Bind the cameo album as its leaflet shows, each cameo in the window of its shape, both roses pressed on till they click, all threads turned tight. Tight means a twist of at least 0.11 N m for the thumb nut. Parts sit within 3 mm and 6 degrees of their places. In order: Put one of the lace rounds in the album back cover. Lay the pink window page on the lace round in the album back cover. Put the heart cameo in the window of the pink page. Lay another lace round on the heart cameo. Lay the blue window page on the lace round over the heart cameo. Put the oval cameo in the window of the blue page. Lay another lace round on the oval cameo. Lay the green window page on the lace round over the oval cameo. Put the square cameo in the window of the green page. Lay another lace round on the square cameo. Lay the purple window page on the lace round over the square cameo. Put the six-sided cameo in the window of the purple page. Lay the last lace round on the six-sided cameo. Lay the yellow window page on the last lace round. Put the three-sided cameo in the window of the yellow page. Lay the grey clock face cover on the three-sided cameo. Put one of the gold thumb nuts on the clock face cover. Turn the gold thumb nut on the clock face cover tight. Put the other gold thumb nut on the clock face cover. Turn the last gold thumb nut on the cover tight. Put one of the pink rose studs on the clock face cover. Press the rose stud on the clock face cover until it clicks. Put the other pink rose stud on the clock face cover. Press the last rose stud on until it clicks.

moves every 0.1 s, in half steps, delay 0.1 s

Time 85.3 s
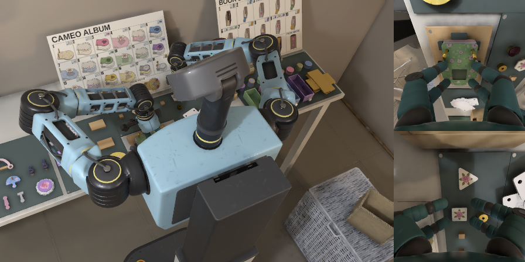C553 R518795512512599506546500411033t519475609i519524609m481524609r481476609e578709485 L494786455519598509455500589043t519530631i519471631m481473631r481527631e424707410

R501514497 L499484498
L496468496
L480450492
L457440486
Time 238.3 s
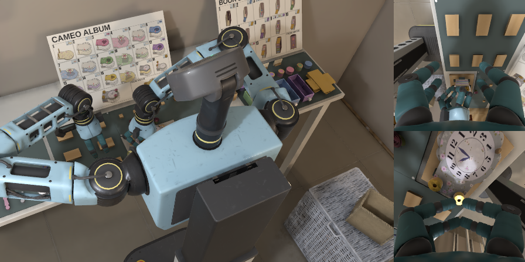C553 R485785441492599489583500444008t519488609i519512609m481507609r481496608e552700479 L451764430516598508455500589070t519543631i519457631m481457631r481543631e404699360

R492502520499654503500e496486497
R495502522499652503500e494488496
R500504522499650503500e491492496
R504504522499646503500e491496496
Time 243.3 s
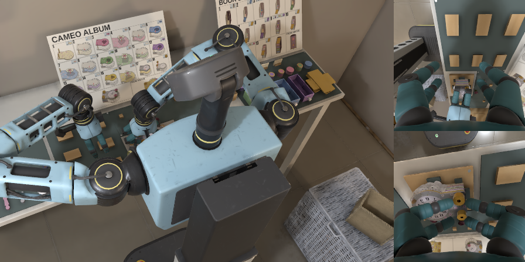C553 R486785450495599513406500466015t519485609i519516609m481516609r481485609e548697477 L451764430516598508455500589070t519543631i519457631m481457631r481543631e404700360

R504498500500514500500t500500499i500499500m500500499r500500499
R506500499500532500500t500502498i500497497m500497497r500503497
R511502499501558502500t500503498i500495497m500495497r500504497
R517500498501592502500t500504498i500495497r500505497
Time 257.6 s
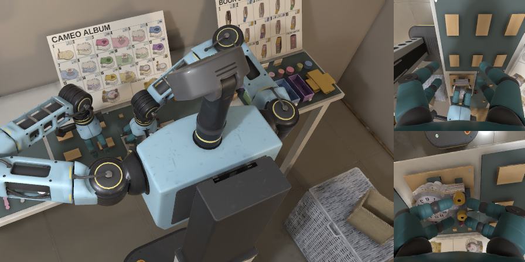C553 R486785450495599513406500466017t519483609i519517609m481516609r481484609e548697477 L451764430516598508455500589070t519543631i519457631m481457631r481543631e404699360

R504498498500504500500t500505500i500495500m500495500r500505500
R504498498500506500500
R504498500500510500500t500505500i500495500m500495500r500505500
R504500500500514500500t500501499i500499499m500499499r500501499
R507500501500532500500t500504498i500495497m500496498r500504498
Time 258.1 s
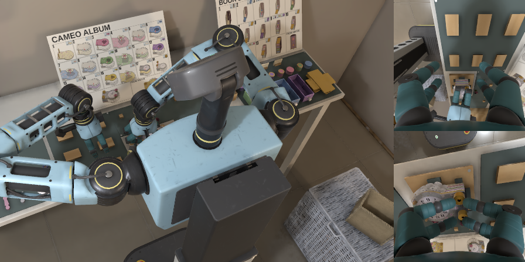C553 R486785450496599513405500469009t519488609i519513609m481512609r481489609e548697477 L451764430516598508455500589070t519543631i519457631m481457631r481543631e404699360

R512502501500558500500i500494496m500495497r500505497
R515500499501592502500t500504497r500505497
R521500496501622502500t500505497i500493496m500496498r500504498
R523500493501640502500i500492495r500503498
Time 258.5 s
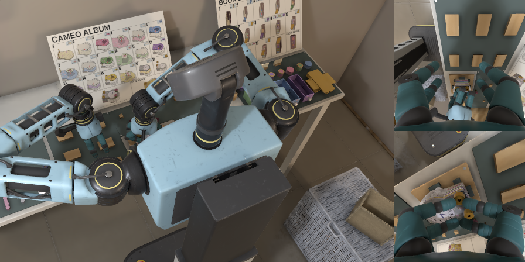C553 R488785450501599514400500505009t519488609i519512609m481507606r481493606e547698477 L451764430516598508455500589070t519543631i519457631m481457631r481543631e404699360

R523500488500650500500t500506497m500497498e495512498
R521500485500652500500i500491494m500497498r500503498e497508499
R517500480500654500500
R512502479500654500500t500507495i500489493m500496497r500504497
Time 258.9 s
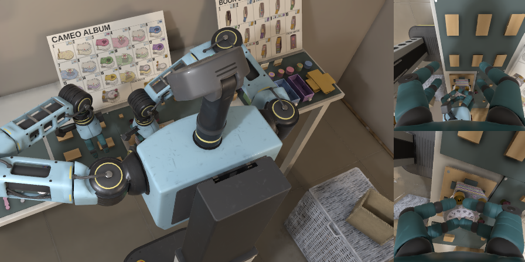C553 R491785448510599509437500578008t519488609i519513609m481506606r481494606e547700477 L451764430516598508455500589070t519543631i519457631m481457631r481543631e404699360

R507502479500654500500
R502502477500654500500
R496502479499654498500
R490502480499654498500
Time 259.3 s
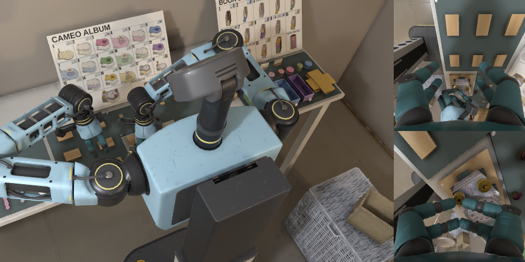C553 R492785444513599497520500598008t519488609i519512609m481506606r481494606e548702478 L452764430516598508455500589070t519543631i519457631m481457631r481543631e404700360

R488502484500654500500e512502505
R483502488500656500500e512500505
R480502492500656500500e514494506
R479502497498656501500e514494506
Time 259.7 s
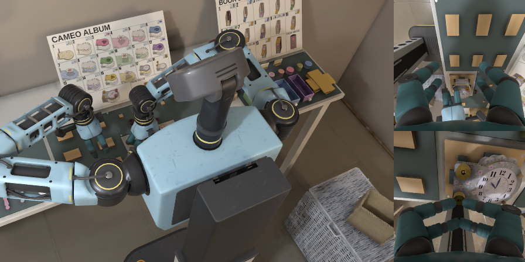C553 R490785441506599488589500546008t519488609i519512609m481506606r481494606e550702479 L451764429516598508455500589070t519543631i519457631m481457631r481543631e404699360

R479502502498654501500
R479502508500654500500
R479502512500654500500
R484502517500654500500
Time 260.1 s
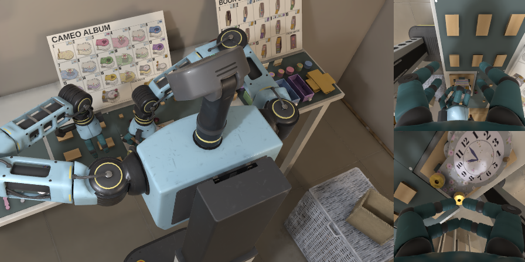C553 R485785441495599488592500461008t519488609i519512609m481506606r481494606e551701479 L451764430516598508455500589070t519543631i519457631m481457631r481543631e404699360

R487502520499654503500
R492502524499654503500e499486498
R496502524501654502500
R502502526500650500500
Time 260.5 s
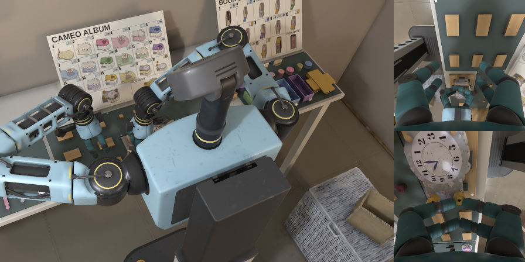C553 R482785444487599496528500404008t519488609i519512609m481506606r481494606e551699479 L451764430516598508455500589070t519543631i519457631m481457631r481543631e404699360

R507502523501644502500
R510502520501624502500
R509502513501596502500
R508502507500560500500
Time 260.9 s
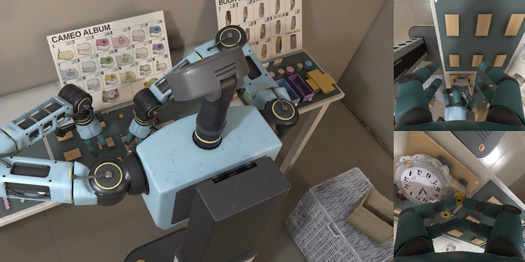C553 R483785448488599506451500413008t519488609i519512609m481506606r481494606e550699479 L451764430516598508455500589070t519543631i519457631m481457631r481543631e404699360

hold
hold
hold
hold
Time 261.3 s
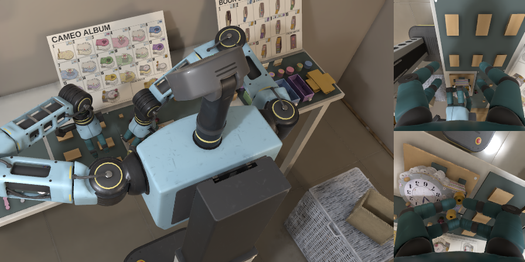C553 R483785449490599508435500424008t519488609i519512609m481506606r481494606e550699479 L451764430516598508455500589070t519543631i519457631m481457631r481543631e404699360

R502500499503496501500t500505497i500492495m500497498r500503498
R502498499503490501500t500502499i500497498m500499499r500501499
R500498496501470502500t500499500i500501500m500501500r500499500e499490498
R498500492500442500500t500496500i500504500m500503500r500497500
R497500486500406500500t500495500i500505500m500504500r500496500
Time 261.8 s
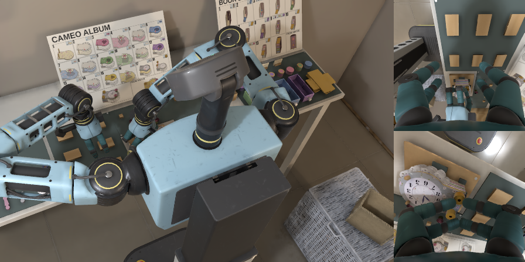C553 R483785449489599508439500420009t519488609i519512609m481507606r481493606e550699479 L451764430516598508455500589070t519543631i519457631m481457631r481543631e404699360

R497498481500378500500t500497500i500503500m500507501r500493501
R500498478500358500500m500507502r500493502
R504498476498350501500m500505502r500494502
R509500478499346503500m500503502r500497502
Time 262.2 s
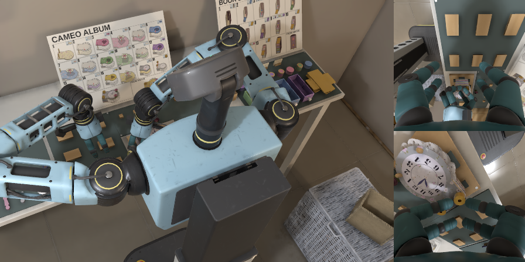C553 R483785446487599500497500400017t519483609i519516609m481513607r481487607e551698479 L451764430516598508455500589070t519543631i519457631m481457631r481543631e404700360

R512500479499346503500r500498502e506510504
R518500482501346502500r500499501e497508499
R521500485501346502500m500501501
R524500490500344500500
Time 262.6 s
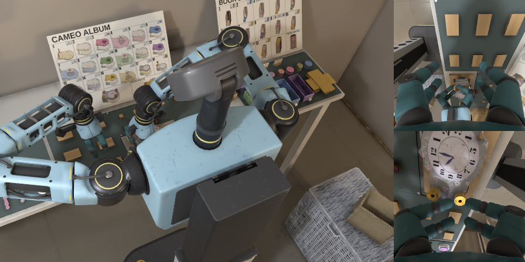C553 R484785442491599490575500434017t519483609i519516609m481516609r481484609e552700479 L451764430516598508455500589070t519543631i519457631m481457631r481543631e404700360

R526498494500344500500
R527498500500344500500
R525498505500346500500
R523500511500346500500
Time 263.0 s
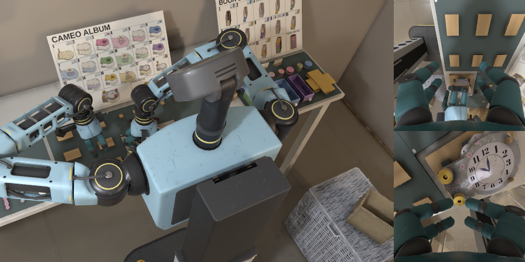C553 R488785441502599487599500516017t519483609i519516609m481516609r481484609e551702479 L451764430516598508455500589070t519543631i519457631m481457631r481543631e404700360

R521500514500344500500e486498494
R517500516500344500500e486494494
R512500521500344500500e482490491
R507500523500346500500
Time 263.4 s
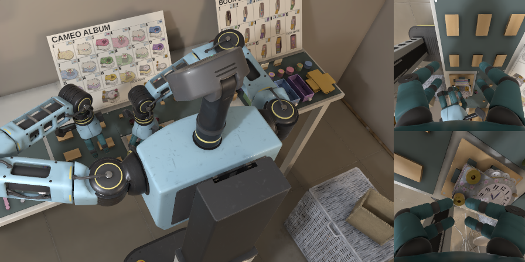C553 R491785443512599493549500587017t519483609i519516609m481516609r481484609e549702478 L451764430516598508455500589070t519543631i519457631m481457631r481543631e404699360

R501500524500346500500
R495498522500346500500
R492498520500346500500
R488500517500346500500
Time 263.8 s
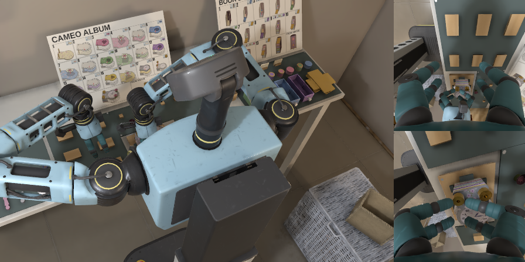C553 R492786447513599505464500593017t519483609i519516609m481516609r481484609e547701477 L451764430516598508455500589070t519543631i519457631m481457631r481543631e404700360

R485500514500346500500
R482500509503346501500e499484498
R480498505501352502500
R482498500501374502500
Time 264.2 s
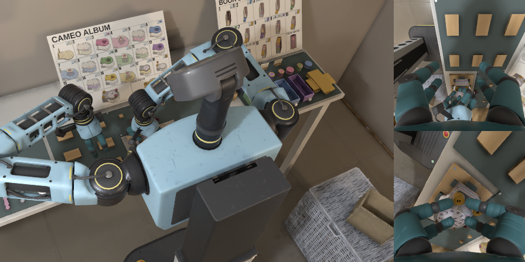C553 R489786450504599513405500531017t519483609i519516609m481516609r481484609e547699477 L451764430516598508455500589070t519543631i519457631m481457631r481543631e404700360

R487498497500402500500
R493500499500440500500
hold
hold
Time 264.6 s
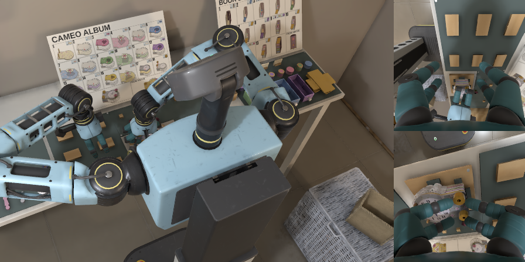C553 R486786450496599513405500470017t519483609i519516609m481516609r481484609e548698478 L451764430516598508455500589070t519543631i519457631m481457631r481543631e404699360

hold
hold
R504498498502504499500t500505500i500495500m500495500r500505500
R504498498502506499500
R504498500500510500500t500505500i500495500m500495500r500505500
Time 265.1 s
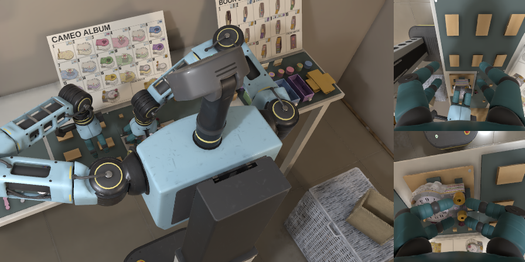C553 R486786450495599513406500466015t519485609i519515609m481515609r481485609e548698478 L451764430516598508455500589070t519543631i519457631m481457631r481543631e404699360

R504500500500514500500t500499500i500501500m500495500r500505500
R507500501500532500500t500499500i500501500m500495500r500505500
R512502501500554500500m500495500r500505500
R515500499501588502500m500495500r500505500
